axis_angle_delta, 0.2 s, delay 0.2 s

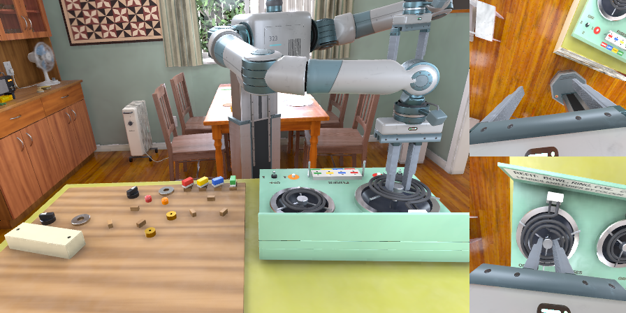R 746 -104 117, 0 0 -100, -53 -85 0, 27. L 459 263 329, 0 0 -100, 0 -100 0, 128. Base. Camera 1165 -752 507, -82 40 -40, 46 89 -5

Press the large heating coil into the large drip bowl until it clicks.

right position: 0.0 -0.1 -1.4; rotation: -0.46 -0.89 -0.04 0.4; gripper: 0.0
left position: 0.0 0.0 0.0
base: 0.0 0.0 0.0
